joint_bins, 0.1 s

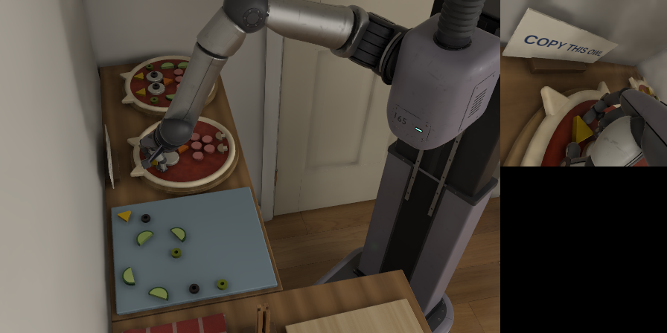R joints 122 27 -10 91 99 38 -45, 454 -447 18, 0 0 -100, -3 -100 0, 18, tips 14 18 91, 14 60 92, 5 38 57, -8 34 51. Torso joints 824. Base. Camera 929 390 987, -48 -50 -72, -73 68 1

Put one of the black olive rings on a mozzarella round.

131 128 128 129 129 129 126 56 128 128 128 128 128 128 128 128 129 128 128 128 128 128 128 128
